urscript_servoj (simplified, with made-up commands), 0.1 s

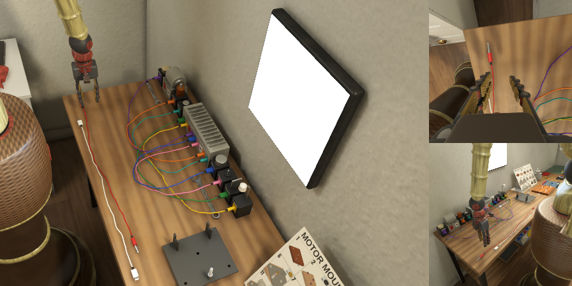R joints -38 29 38 100 -3 13 -44, 406 288 83, 1 -1 -100, 100 -8 1, 46. Torso joints 398. Base. Camera 199 -1050 1290, 37 57 -73, 90 -42 12
servoj([-0.6606, 0.5006, 0.6631, 1.7413, -0.0600, 0.2297, -0.7692])
rq_move(166)
set_torso([0.398])
set_base([0.000, 0.000, 0.0000])

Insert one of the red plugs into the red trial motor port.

servoj([-0.7320, 0.5311, 0.6607, 1.7131, -0.0240, 0.2328, -0.7939])
set_base([0.000, 0.000, 0.0001])
